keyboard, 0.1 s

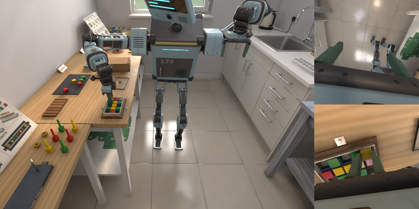R -282 625 902, -2 98 20, 1 -20 98, 24. L 433 376 973, 0 100 0, -100 0 6, 110. Base. Camera 675, 0 60 80, 100 -1 0

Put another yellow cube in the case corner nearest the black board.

R> d1 f2 w2 k3 x2
